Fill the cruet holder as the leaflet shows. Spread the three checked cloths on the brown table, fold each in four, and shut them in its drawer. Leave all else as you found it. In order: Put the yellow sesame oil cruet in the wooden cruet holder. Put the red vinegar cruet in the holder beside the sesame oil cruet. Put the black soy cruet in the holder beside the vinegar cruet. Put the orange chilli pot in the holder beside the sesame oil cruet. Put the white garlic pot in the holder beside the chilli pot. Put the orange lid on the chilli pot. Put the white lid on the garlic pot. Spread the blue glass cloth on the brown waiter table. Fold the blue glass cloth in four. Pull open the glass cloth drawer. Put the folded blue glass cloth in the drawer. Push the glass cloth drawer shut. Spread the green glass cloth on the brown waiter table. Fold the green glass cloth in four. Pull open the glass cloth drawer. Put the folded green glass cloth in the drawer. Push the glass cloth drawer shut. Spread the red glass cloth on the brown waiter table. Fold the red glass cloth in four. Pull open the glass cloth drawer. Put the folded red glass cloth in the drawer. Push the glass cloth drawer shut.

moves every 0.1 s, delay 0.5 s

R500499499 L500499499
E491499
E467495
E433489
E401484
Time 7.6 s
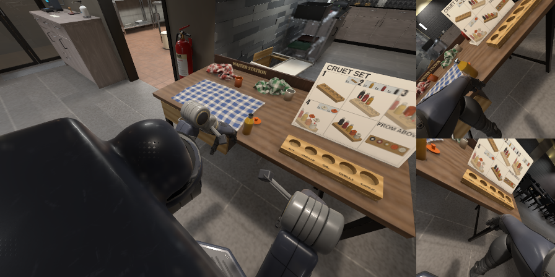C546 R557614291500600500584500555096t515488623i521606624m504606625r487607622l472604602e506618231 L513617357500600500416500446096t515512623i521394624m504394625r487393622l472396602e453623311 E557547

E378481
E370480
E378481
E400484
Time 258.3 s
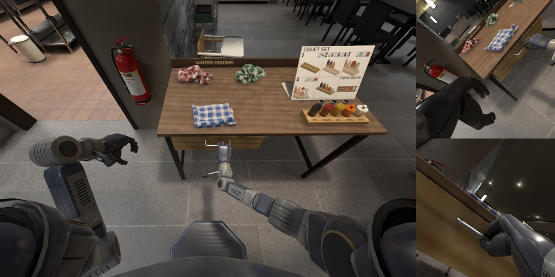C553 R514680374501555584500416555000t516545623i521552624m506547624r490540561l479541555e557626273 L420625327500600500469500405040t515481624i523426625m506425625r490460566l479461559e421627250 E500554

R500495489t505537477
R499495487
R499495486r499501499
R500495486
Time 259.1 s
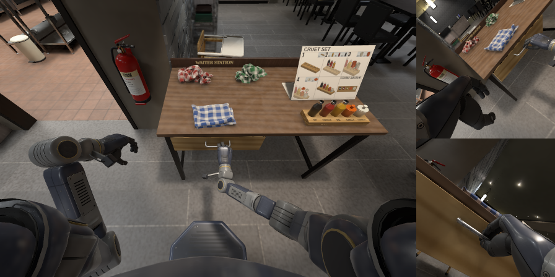C554 R514680372501555584500416555000t516546623i523553625m506548624r490542557l478542551e557626270 L420625327500600500469500405040t515481624i523426625m506425625r490460566l479461559e421627249 E500554

R500495487
R499495487
R500495488
R500495488
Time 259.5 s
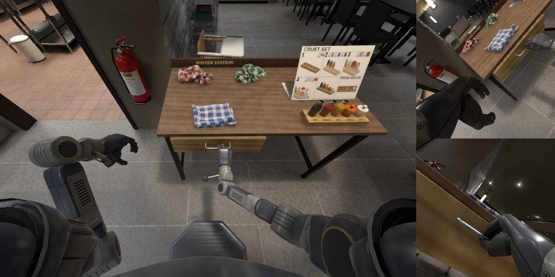C554 R514680369501555584500416555000t516546623i523553625m506548624r490542556l478542551e558627267 L420625327500600500469500405040t515481624i523426625m506425625r490460566l479461559e422627250 E500554

R500495488
R499495487
R499495488e502501492
R499495488
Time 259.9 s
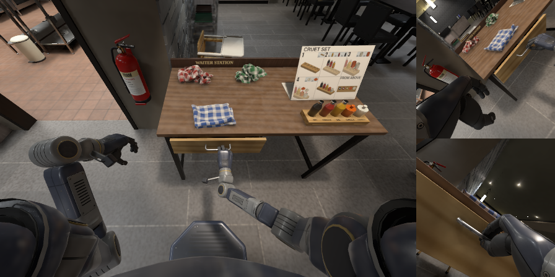C554 R514680366501555584500416555000t516546623i523553625m506548624r490542556l478542551e558628264 L420625327500600500469500405040t515481624i523426625m506425625r490460566l479461559e421627250 E500554

R500495489
R499495490
hold
R499495493
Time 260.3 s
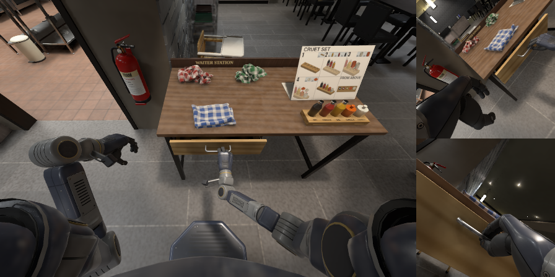C554 R514680363501555584500416555000t516546623i523553625m506548624r490542556l478542551e558628261 L420625327500600500469500405040t515481624i523426625m506425625r490460566l479461559e422627250 E500554

hold
hold
R499495492
R499495489
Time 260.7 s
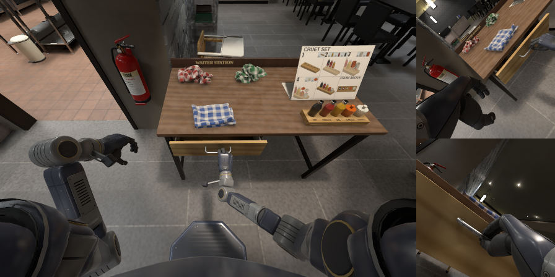C553 R514680362501555584500416555000t516546623i523553625m506548624r490542556l478542551e559629259 L420625327500600500469500405040t515481624i523426625m506425625r490460566l479461559e421627250 E500554

R499495484
R499495479502500501500
R498496475
R497496478
R498495487502501500500
hold
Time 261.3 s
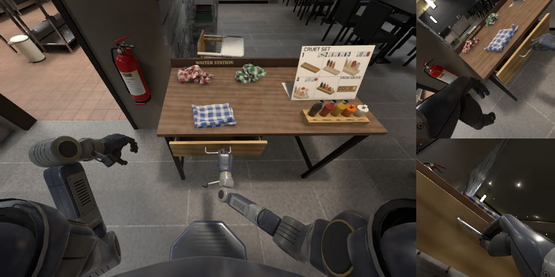C554 R514680361501555584500416555000t516546623i523553625m506548624r490542556l478542551e558629258 L420625327500600500469500405040t515481624i523426625m506425625r490460566l479461559e421627250 E500554

hold
hold
hold
R498493495502500501500e482499485
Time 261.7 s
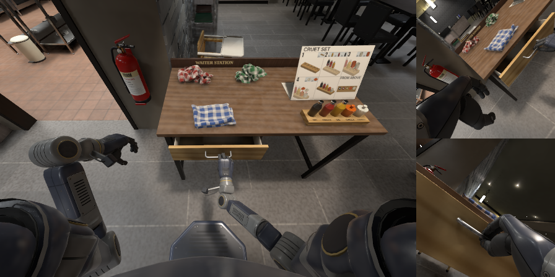C553 R514680354501554584500416554000t516546623i523553625m506548624r490542556l478542551e553630247 L420625327500600500469500405040t515481624i523426625m506425625r490460566l479461559e421627250 E500554

R498494490501500501500e469498475
R498495483e472496474
R498495477
R498495474
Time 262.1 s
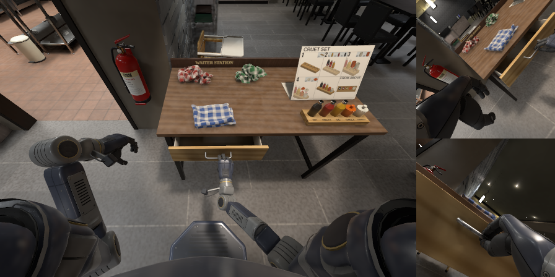C553 R514680353501554584500416554000t516546623i523553625m506548624r490542556l478542551e552630246 L420625327500600500469500405040t515481624i523426625m506425625r490460566l479461559e421627250 E500554

R498495472
R498495471
R499495470501500500500
R499495470
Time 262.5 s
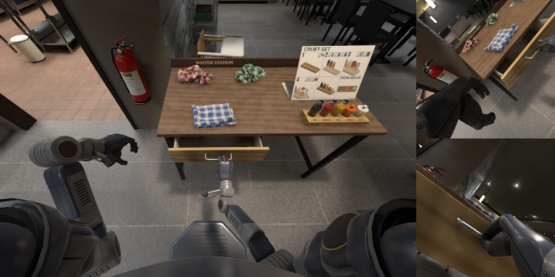C554 R514680351501554584501416554000t516546623i523553625m506548624r490542556l478542551e544629238 L420625327500600500469500405040t515481624i523426625m506425625r490460566l479461559e421627250 E500554

R499495470
R499495470
R498495470
R498495470
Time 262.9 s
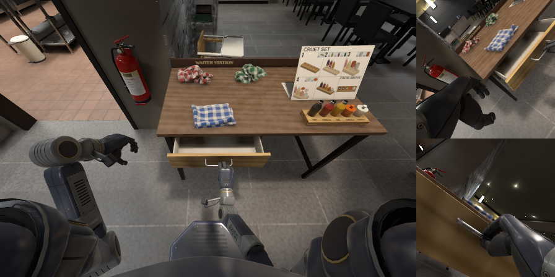C553 R514680341501554584501416554000t516546623i523553625m506548624r490542556l478542551e539627230 L420625327500600500469500405040t515481624i523426625m506425625r490460566l479461559e421627250 E500554

R498495470
R498495470
R498495470
R498495472
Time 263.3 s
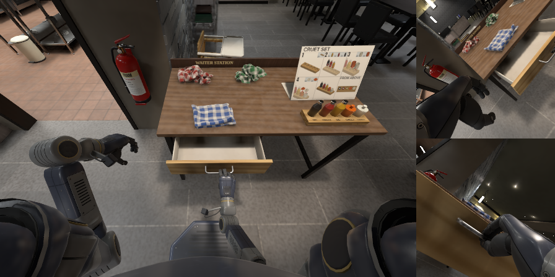C553 R514680331501554584501416554000t516546623i523553625m506548624r490542556l478542551e537624222 L420625327500600500469500405040t515481624i523426625m506425625r490460566l479461559e421627250 E500554

R498495476
R498495481
R498495485
hold
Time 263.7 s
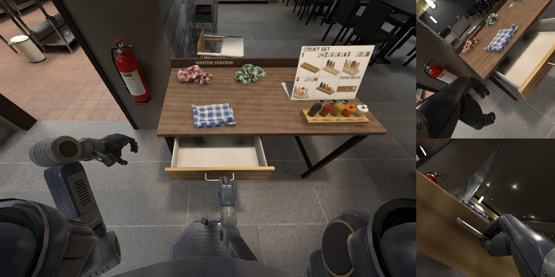C553 R514680321501554584501416554000t516546623i523553625m506548624r490542556l478542551e536621215 L420625327500600500469500405040t515481624i523426625m506425625r490460566l479461559e421627250 E500554

hold
R498495492
hold
hold
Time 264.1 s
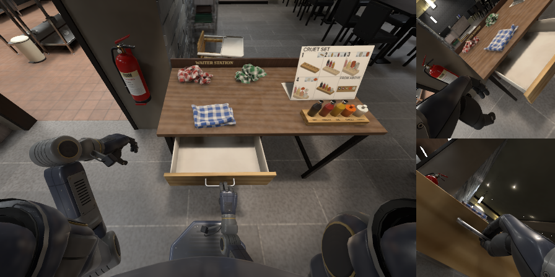C553 R514680315501554584501416554000t516546623i523553625m506548624r490542556l478542551e536619211 L420625327500600500469500405040t515481624i523426625m506425625r490460566l479461559e421627250 E500554

R498495490
R498495489
R498495487
R498495487
R498495486
R498495486
R498495487
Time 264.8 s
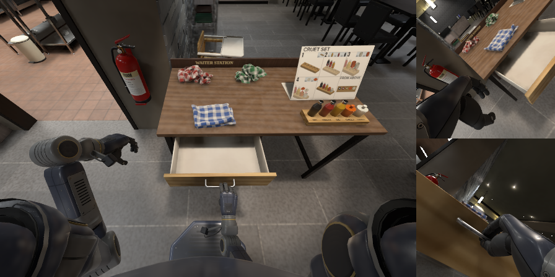C553 R514680314501554584501416554000t516546623i523553625m506548624r490542556l478542551e536619211 L420625327500600500469500405040t515481624i523426625m506425625r490460566l479461559e421627250 E500554

R498495487
R498495486
R498495486
R498495486
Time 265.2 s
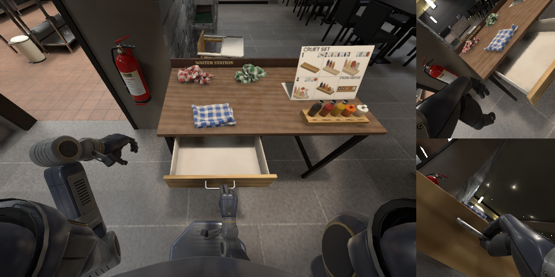C553 R514680312501554584501416554000t516546623i523553625m506548624r490542556l478542551e536618209 L420625327500600500469500405040t515481624i523426625m506425625r490460566l479461559e421627250 E500554

R498495486
R498495486
R498495487
R498495487
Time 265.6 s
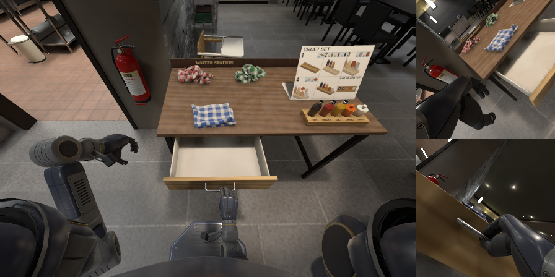C553 R514680310501554584501416554000t516546623i523553625m506548624r490542556l478542551e536617208 L420625327500600500469500405040t515481624i523426625m506425625r490460566l479461559e421627250 E500554

R498495486
R498495486
R498495486
R498495486
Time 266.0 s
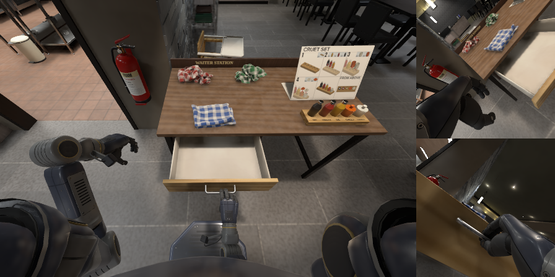C553 R514680307501554584501416554000t516546623i523553625m506548624r490542556l478542551e536616207 L420625327500600500469500405040t515481624i523426625m506425625r490460566l479461559e421627250 E500554

R498495486
R498495486
R497495486
R497495486
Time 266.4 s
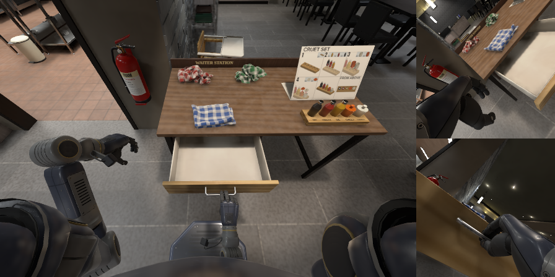C553 R514680305501554584501416554000t516546623i523553625m506548624r490542556l478542551e536615206 L420625327500600500469500405040t515481624i523426625m506425625r490460566l479461559e421627250 E500554

R498495486
R498495486
R498495486
R497495486
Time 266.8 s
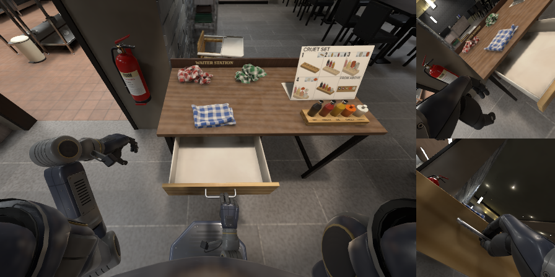C553 R514680302501554584501416554000t516546623i523553625m506548624r490542556l478542551e536615205 L420625327500600500469500405040t515481624i523426625m506425625r490460566l479461559e421627250 E500554

R497495486
R498495486
R498495485
R497495485
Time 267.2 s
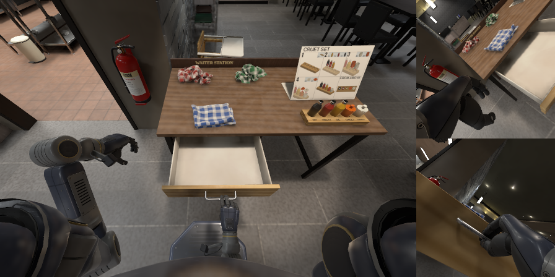C553 R514680300501554584501416554000t516546623i523553625m506548624r490542556l478542551e536614204 L420625327500600500469500405040t515481624i523426625m506425625r490460566l479461559e421627250 E500554

R497495486
R498495486
R497495486
R497495485
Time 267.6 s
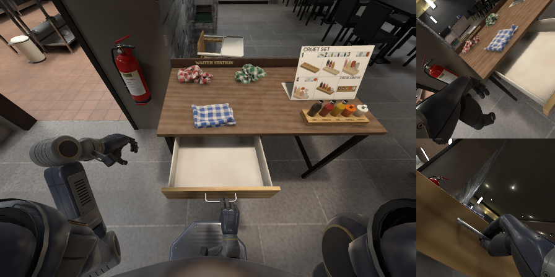C553 R514680298501554584501416554000t516546623i523553625m506548624r490542556l478542551e536613203 L420625327500600500469500405040t515481624i523426625m506425625r490460566l479461559e421627250 E500554

R497495486
R497495487
R497495489
R497495490
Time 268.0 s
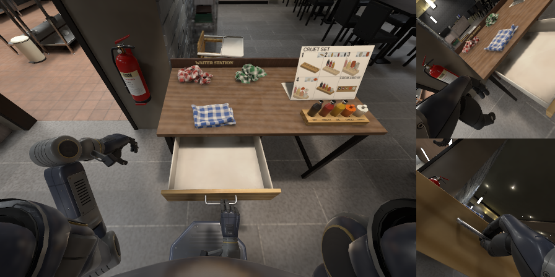C553 R514680295501554584501416554000t516546623i523553625m506548624r490542556l478542551e537612202 L420625327500600500469500405040t515481624i523426625m506425625r490460566l479461559e421627250 E500554

hold
hold
hold
B498500500
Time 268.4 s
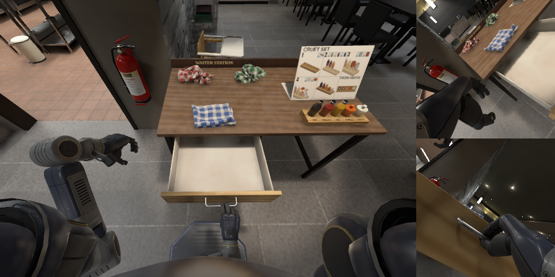C553 R514680293501554584501416554000t516546623i523553625m506548624r490542556l478542551e537612201 L420625327500600500469500405040t515481624i523426625m506425625r490460566l479461559e421627250 E500554

B495500500
B493500500
B491500500
B488500500
B486500500
B486500500
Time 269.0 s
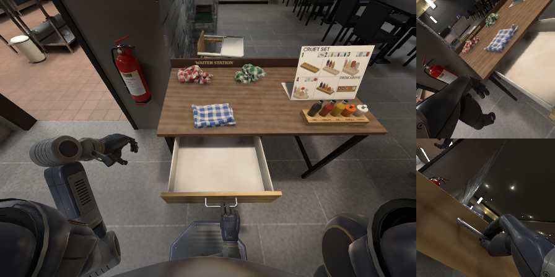C553 R514680292501554584501416554000t516546623i523553625m506548624r490542556l478542551e537612201 L420625327500600500469500405040t515481624i523426625m506425625r490460566l479461559e421627250 E500554

B486500500
B485500500
B485500500
R500499494501500500500 B504500500
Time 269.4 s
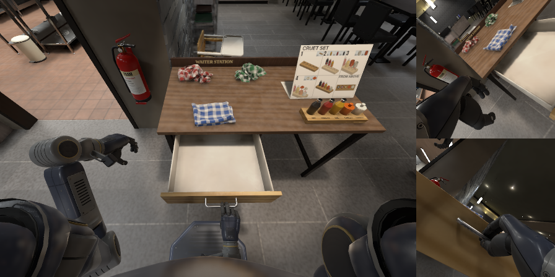C553 R514680292501554584501416554000t516546623i523553625m506548624r490542556l478542551e537611200 L420625327500600500469500405040t515481624i523426625m506425625r490460566l479461559e421627250 E500554

hold
hold
R500497497
Rm499484490
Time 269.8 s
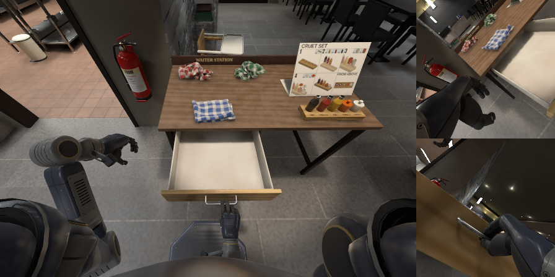C554 R514680294502553584501416553000t516548622i524556626m506550626r490542556l478542551e537612200 L420625327500600500469500405040t515481624i523426625m506425625r490460566l479461559e421627249 E500554

hold
hold
Rt505533477i496480490m498484490
Rt504533477i496481491m498485490
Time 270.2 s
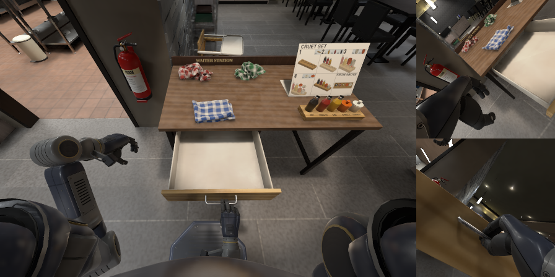C553 R514681296502553585501415553000t516549622i524555625m506548624r490542556l478542551e537613203 L420625328500600500470500405040t515481624i523426625m506425625r490460566l479461559e421627251 E500554

Rt504532477
R500499499500500500500t504531478i498480490
Ri499480490m496485491
Rt503530478i498481490m496486491
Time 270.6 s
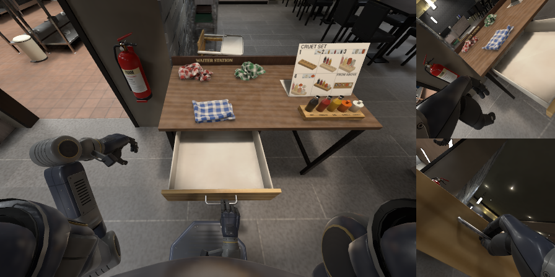C553 R514681296502553585501415553000t516549622i524555625m505548624r490542556l478542551e537613203 L420625328500600500469500405040t515481624i523426625m506425625r490460566l479461559e421627251 E500554

R500499498t503529478i499482491m495487492
Ri500483492m494486491
R500500499t502529478
Rt502528479m494488492
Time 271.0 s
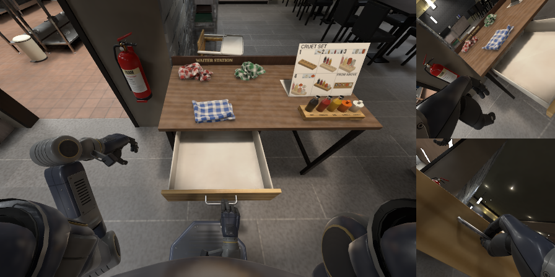C553 R514681296502553585501415553000t516549621i522555625m507547624r490542556l478542551e536613203 L420625328500600500469500405040t515481624i523426625m506425625r490460566l479461559e421627251 E500554

Ri494489494
hold
Rt501519486i494493497m495491495
Rt500502494i500501501m495500501
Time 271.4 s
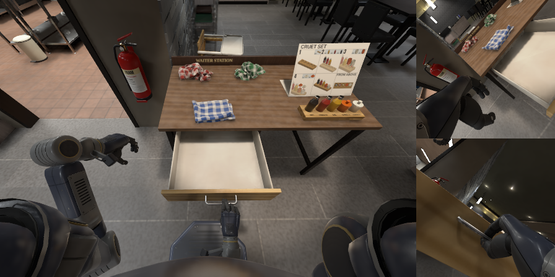C553 R515681297502553585501415553000t517547620i521554625m507546624r490542556l478542551e536613203 L420625328500600500469500405040t515481624i523426625m506425625r490460566l479461559e421627251 E500554

Rt499493497i504506502m497505503
R500499497t499492498i505507502m497507503
Rt500493501m500506501
Rt500494503i501504500m502506500r500500501l500500501
Rt499484505i500511500m501517500r500499502
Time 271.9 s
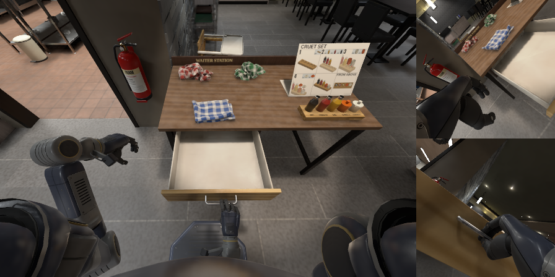C553 R515681297502553585501415553000t518549618i526552624m507545623r490542556l478542551e536613204 L420625328500600500469500405040t515481624i523426625m506425625r490460566l479461559e421627251 E500554

Rt498485505i498510500m501517501r500498506l501498505
Rt498489504i496508500r500499504l500499503
Ri497502500l501497504
Rt499499502i496501500r500500502l501498503
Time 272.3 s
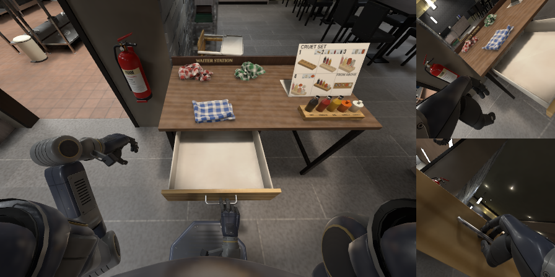C553 R514681297502553585501415553000t517541616i531559626m504552626r490542556l478542551e537613204 L420625328500600500469500405040t515481624i523426625m506425625r490460566l479461559e421627251 E500554

Ri497500500
Rt500500501m500500499r500500502l500500502
Ri499499500r500500502
Rr500500502
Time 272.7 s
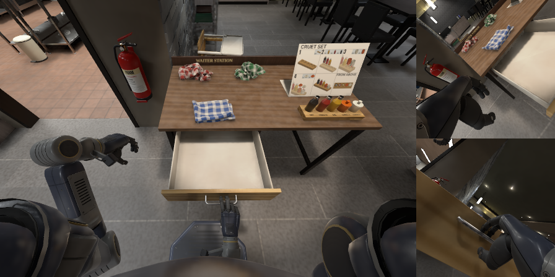C553 R515681297502553585501415553030t516525622i528570626m505569626r490541561l478540555e537613204 L420625328500600500469500405040t515481624i523426625m506425625r490460566l479461559e421627251 E500554

Rt500501501m501499500r500500502l500501501
hold
Rt500496500i500505500m501504500
R500497496498500500500m500505500 L504499499
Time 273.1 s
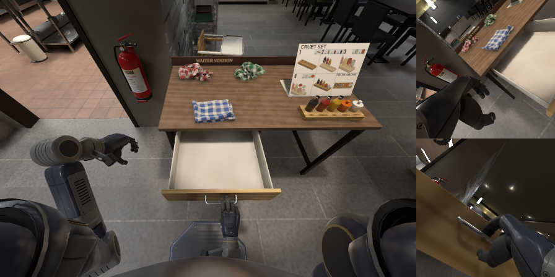C553 R515681297502553585501415553032t515523624i524570626m505570625r490541564l479538559e537613204 L420625328500600500469500405040t515481624i523426625m506425625r490460566l479461559e421627251 E500554

R500494493495500500500 L507499499
R501491491491499500500 L512500499
R501488490487499501500 L516500498500499500500
R501483491485498500500 L519499498
R503479494484498499500 L521499498
R504475498483497499500 L521499499500499500500
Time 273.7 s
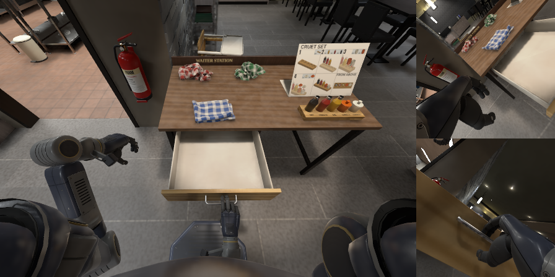C553 R514681296502554584501416554037t515521624i524574626m507573625r490541566l478539560e536612203 L421625328500600500469500405040t515481624i523426625m506425625r490460566l479461559e421627251 E500554

R505473502483496500500 L521500499
R504472503484496500500 L521500499
R504471504484496499500 L522499499500499500500
R507470510484495498500 L521499498
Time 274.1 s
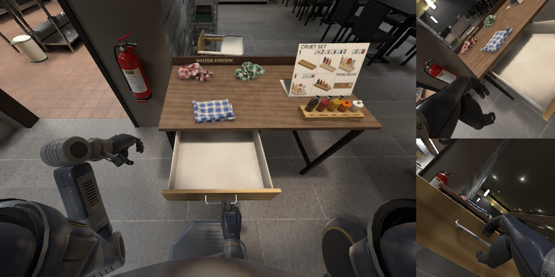C553 R514677292500567575501425567040t515520624i524575626m506574625r490541566l478539560e537602192 L426625328500600500470500405040t515481624i523426625m506425625r490460566l479461559e425628251 E500554

R509469517486494498500 L521500498
R511467526487493498500 L521500499500499500500
R514466532488491498500e497539521 L521499499
R514468532489491498500e507556533 L520500499
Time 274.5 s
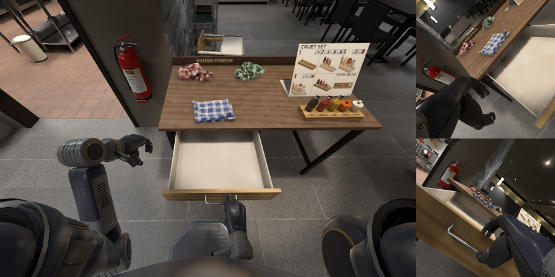C553 R516665291497585552495447585040t515520624i524575626m506574625r490541566l478539560e536588184 L436625327500600500471500404040t515481624i523426625m506425625r490460566l479461559e429629251 E500554

R513470530490492498500e508563548 L519500499500499500500
R512472528490493498500e508562560 L518499499
R510475525491494498500e513555569 L515499499e498499501
R510477523492494498500 L514500499e498500502
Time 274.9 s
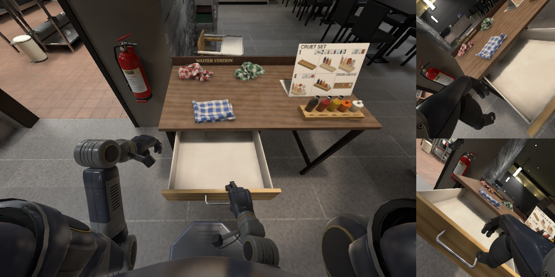C553 R520652298497595532486468594040t515520624i524575626m506574625r490541566l478539560e530587185 L445625327500600500473500404040t515481624i523426625m506425625r490460566l479461559e432630251 E500554

R510477523492494498500 L514500498500499500500e497500503
R510477523491494498500 L515500498
R509482518493495498500 L512499499
R506487511496497499500 L507499499
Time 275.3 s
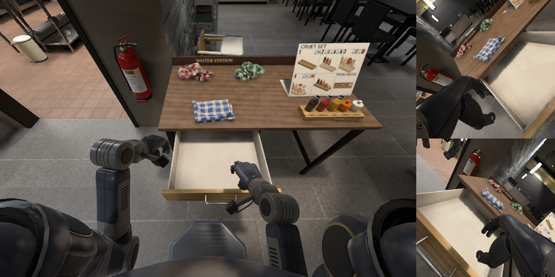C553 R525638311497598517473483595040t515520624i524575626m506574625r490541566l478539560e533613205 L453625326500600500474500403040t515481624i523426625m506425625r490460566l479461559e433630251 E500554

R502492505498498500500 L503499498
hold
L500500498
hold
